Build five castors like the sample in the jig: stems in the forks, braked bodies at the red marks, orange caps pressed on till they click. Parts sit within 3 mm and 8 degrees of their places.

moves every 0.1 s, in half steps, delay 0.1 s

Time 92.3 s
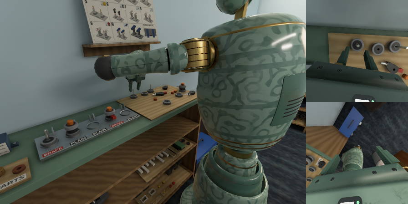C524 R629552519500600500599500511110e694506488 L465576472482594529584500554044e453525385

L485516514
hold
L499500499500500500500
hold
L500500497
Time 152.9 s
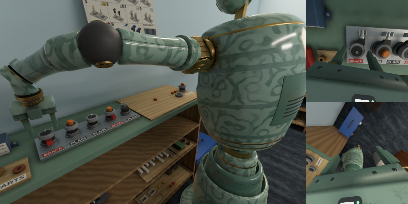C524 R629552519500600500599500511110e694506488 L396575359490598516584500554062e469503330

L563476553e527474479
L574492564499500499500e523472483
L582498568497500497500e519470490
L583500566e514474496
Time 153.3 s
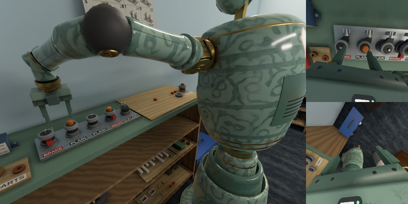C524 R629552519500600500599500511110e694506488 L409569370490599514584500554062e475496326

L582500568498502496500e508482500
L583500569e503486503
L583500569500500497500e498488509
L582500568499500499500e491492513
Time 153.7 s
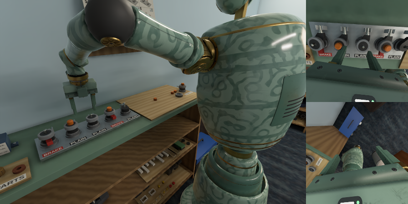C524 R629552519500600500599500511110e694506488 L427569384492599512585500553062e477491325

L582500568497500497500e484498518
L582500568e479502524
L582500568498500496500e472514526
L582500568
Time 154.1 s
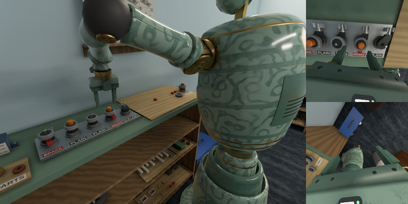C524 R629552519500600500599500511110e694506488 L445568399493599510584501554062e474490329

L582500568499500499500
L583502569497500497500
L583506569
L583510566498500496500
